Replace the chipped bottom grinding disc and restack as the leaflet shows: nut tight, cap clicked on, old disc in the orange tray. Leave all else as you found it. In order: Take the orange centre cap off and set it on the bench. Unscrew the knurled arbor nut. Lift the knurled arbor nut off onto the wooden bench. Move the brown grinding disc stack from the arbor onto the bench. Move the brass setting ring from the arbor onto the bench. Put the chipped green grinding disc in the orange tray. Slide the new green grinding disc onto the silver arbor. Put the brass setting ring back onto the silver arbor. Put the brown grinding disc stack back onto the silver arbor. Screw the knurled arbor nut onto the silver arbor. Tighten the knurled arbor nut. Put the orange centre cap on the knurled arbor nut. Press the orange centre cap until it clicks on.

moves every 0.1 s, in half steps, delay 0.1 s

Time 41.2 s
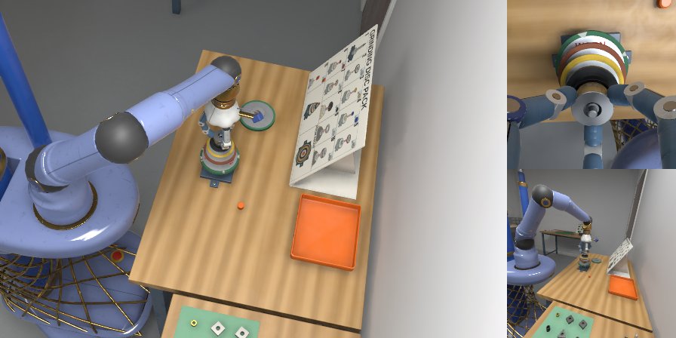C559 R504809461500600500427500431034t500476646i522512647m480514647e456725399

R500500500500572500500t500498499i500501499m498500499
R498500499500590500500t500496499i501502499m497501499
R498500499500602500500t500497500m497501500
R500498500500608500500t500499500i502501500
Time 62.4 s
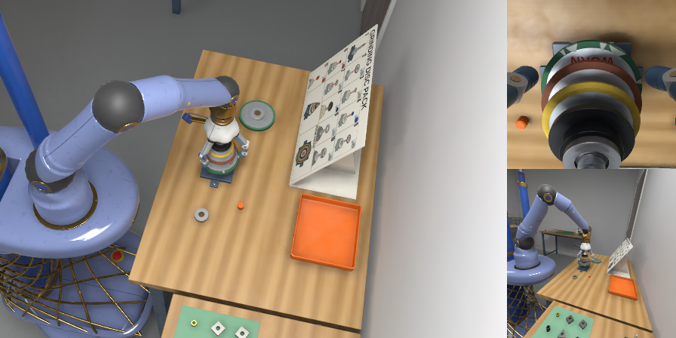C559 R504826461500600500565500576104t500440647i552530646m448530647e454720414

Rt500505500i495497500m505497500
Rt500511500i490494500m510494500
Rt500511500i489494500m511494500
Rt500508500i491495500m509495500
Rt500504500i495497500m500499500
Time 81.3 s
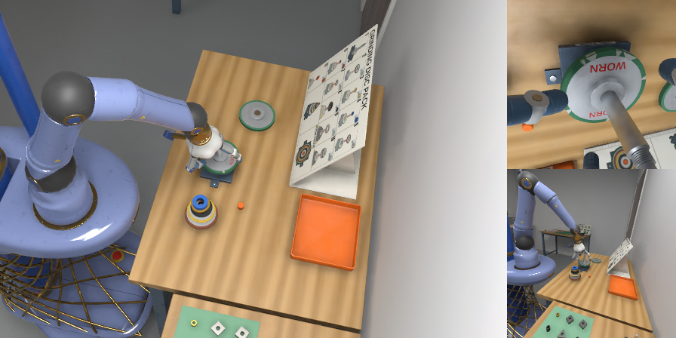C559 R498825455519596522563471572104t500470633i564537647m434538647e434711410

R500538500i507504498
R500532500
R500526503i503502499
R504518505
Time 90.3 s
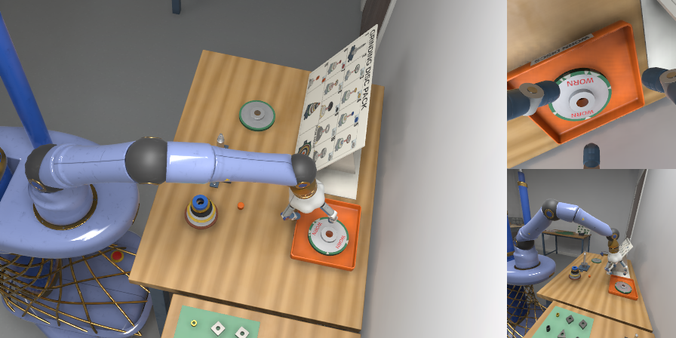C559 R561820417527595513585470544085t500461640i548528646m451529647e468737396

R436474585502496501500i489494495m510494497
R439478587500492503500i490494491m510494493
R444484590500480503500i489494487m510494489
R448490591502468501500i496497495m509495491
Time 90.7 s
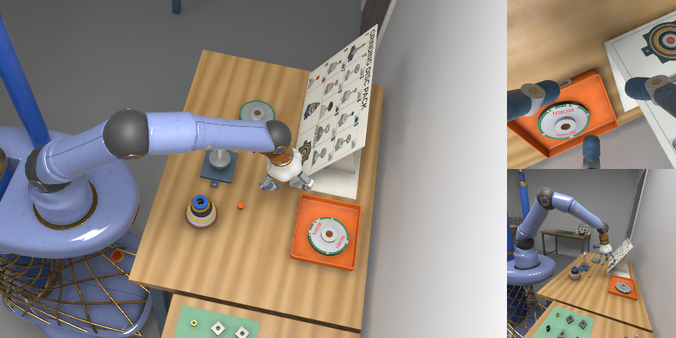C559 R547814435526596514583470546064t500461641i534520642m464521644e459726403

R453496592502464501500t500509496i493496500m509495499
R455500596500464503500t500501498i499499498m501500498
R460504599499470502500t500503495i498499496m502499496
R466508601500476500500t500501495m499500495
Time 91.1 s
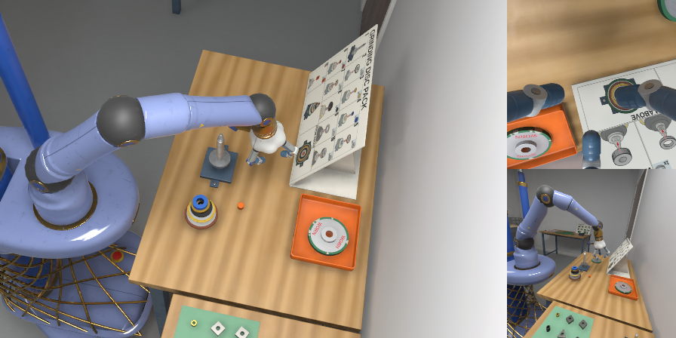C559 R536813458521596520568471567048t500465639i526515635m473516637e457723410

R469514604t500503494m501499497
R473518602502496501500t500503497
R476518601t500506499i491494495m510494495e520516547
R479520601t500499502i500499500m501500500
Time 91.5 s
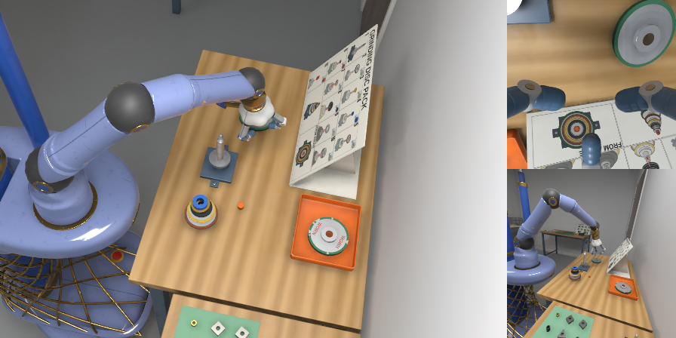C559 R529817480519596522563471573046t500468633i526515633m474515632e460725420

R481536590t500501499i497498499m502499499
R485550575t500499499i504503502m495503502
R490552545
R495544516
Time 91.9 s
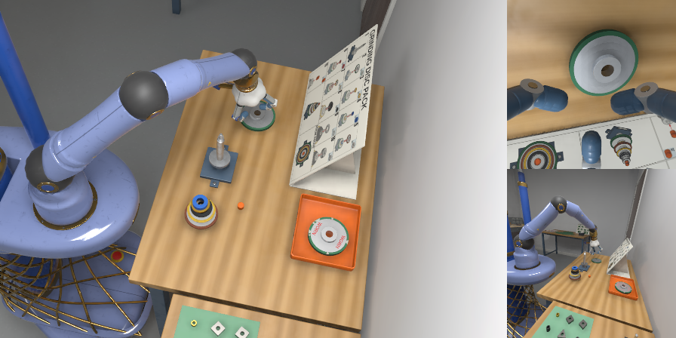C559 R525825498518596522563472573042t500470632i524514632m476514632e465730430

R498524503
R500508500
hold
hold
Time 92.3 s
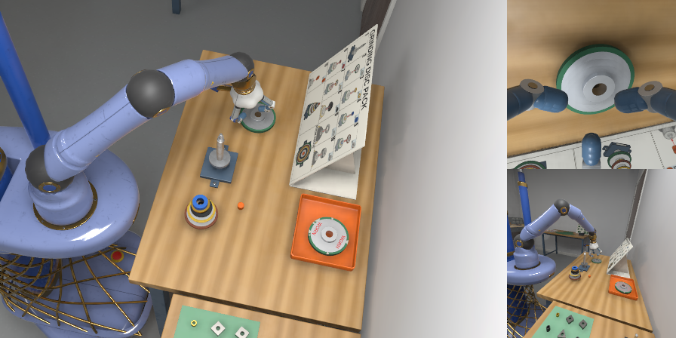C559 R525830499519596522563471572045t500470632i526515632m474515632e466732431

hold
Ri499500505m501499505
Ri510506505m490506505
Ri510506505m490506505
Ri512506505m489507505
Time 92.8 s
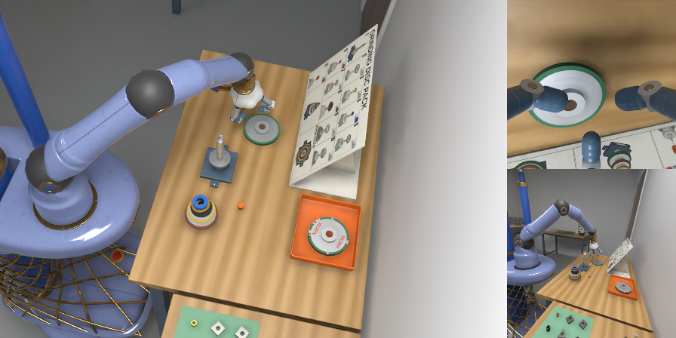C559 R525830499519596522563471572051t500469632i530518637m470517637e466732431

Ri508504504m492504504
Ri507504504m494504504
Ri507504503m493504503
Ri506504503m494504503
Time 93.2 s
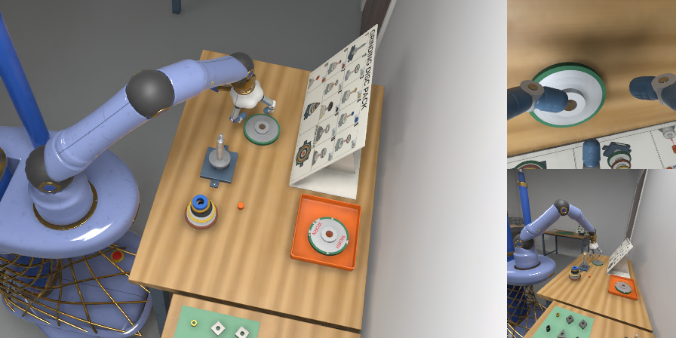C559 R525830499519596522563471572066t500470632i540523641m460523641e466732431

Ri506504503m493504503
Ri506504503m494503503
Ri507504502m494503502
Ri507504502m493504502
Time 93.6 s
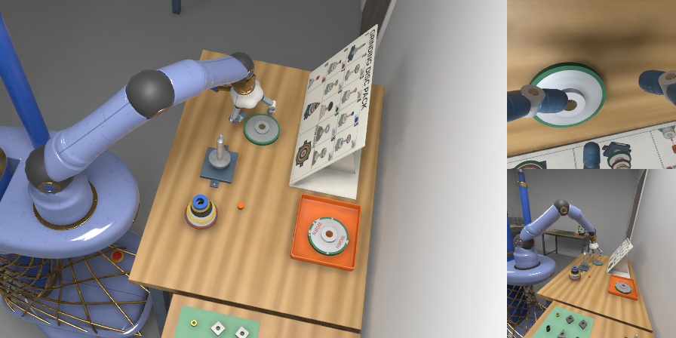C559 R525830499519596522563471572080t500470632i549529646m451528646e466732431

R501500496500496500500i507504501m493504501
R509506481500486500500i507504501m493504501
R516514465500476500500i507504500m493504500
R521518454500468500500i507504500m493504500
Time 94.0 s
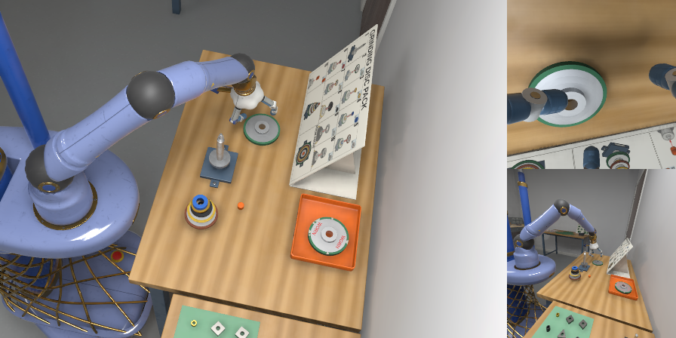C559 R526830498518596523559471575091t500469632i556533647m444532647e467732429

R521518451500464500500i507504500m493504500
R520516455500468500500i507504500m494504500
R517514463502474501500i507504499m494504499
R509510477502484501500i507504498m493504498
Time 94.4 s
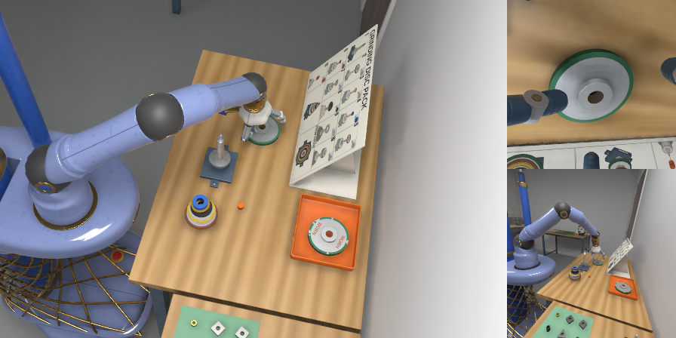C559 R530834488512596526540471587105t500469632i565538647m435537647e472737419

Ri507503498m493504498
Rm494503499
R499498502
hold
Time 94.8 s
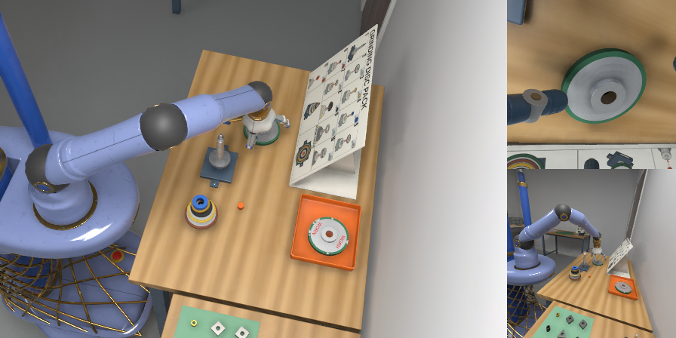C559 R531835485510596528533471590119t500470632i574542645m426543645e473739416

hold
R500516500
R501532498
R500536500
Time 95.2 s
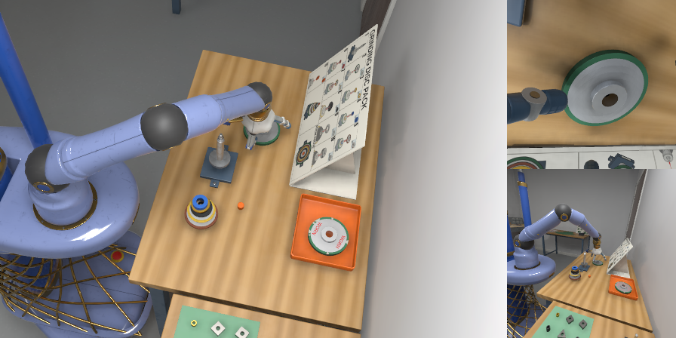C559 R531837485510596528534471590119t500469632i575542645m426543645e474739416

R500530500
R500528500
R502526501
R502522504
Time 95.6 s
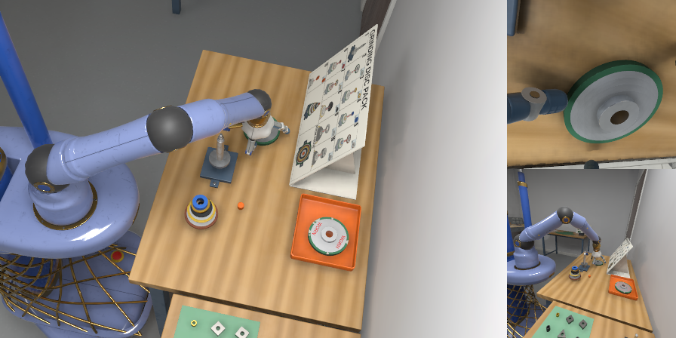C559 R531844485510596528534471590119t500469632i575542645m426543645e476743417

R502516507
R501510506
hold
hold
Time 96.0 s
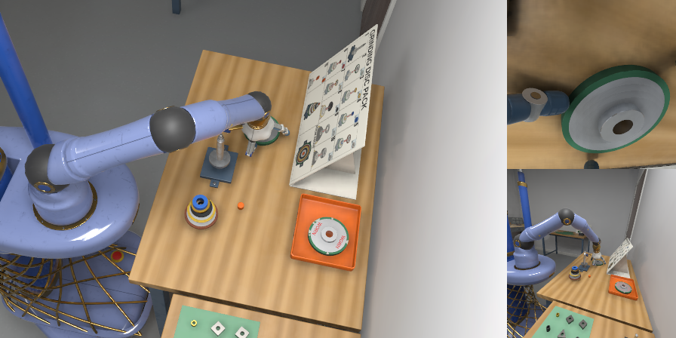C559 R532847486510596527534471590118t500471631i575542645m426543645e477745419

hold
Ri494497502m504498501
Ri483491506m515491505
Ri477487507m523487507
Ri477487506m523487506
Ri477487503m523487503
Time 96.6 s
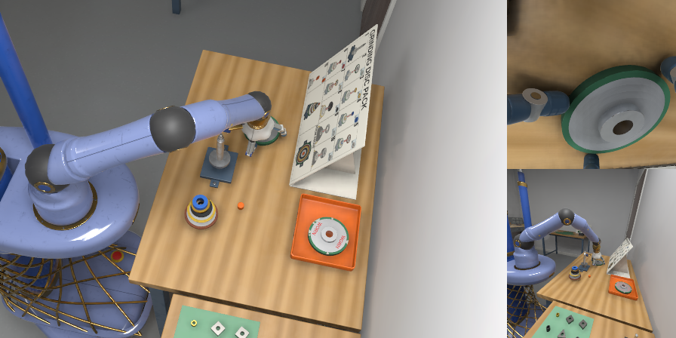C559 R532847486510596527534471590098t500471631i561535650m438536650e477745419

Ri476489502m524487502
Rm524489502
Ri476492501m523491502
Ri477493502m523492502
hold
Rt500498502
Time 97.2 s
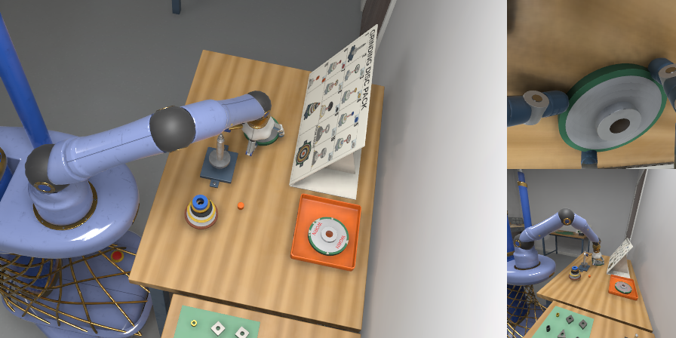C559 R532846487510596528533470590092t500471631i559530651m441531651e477745419

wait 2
R500504497
R500500497
R500498497
R498496499
R498494499
R498490499
